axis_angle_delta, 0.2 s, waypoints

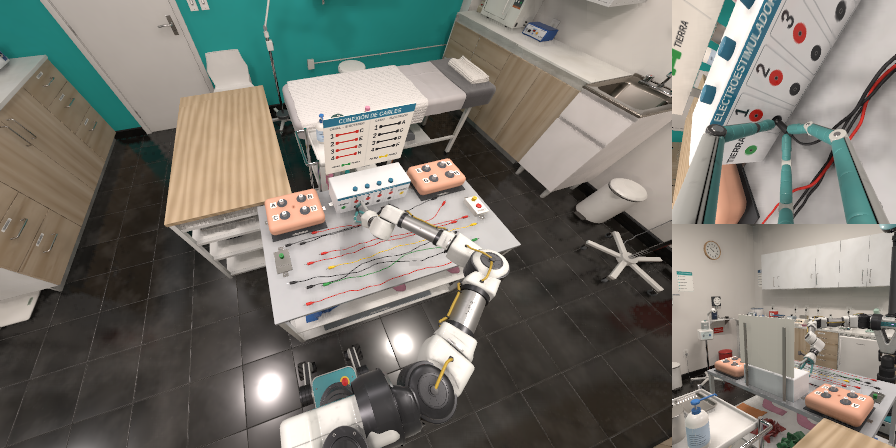R 778 -323 40, 79 2 -61, -61 -1 -79, 17, tips 0 -23 200, 8 8 200, -7 9 201. Base. Camera 149 -29 970, 53 -14 -84, -27 -96 0

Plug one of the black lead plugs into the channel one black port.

position: 1.0 0.1 0.4; rotation: 0.00 -0.99 0.12 0.3; gripper: 0.2; thumb: 0.0 0.0 0.0; index: -0.5 -0.2 -0.1; middle: 0.6 -0.5 -0.2
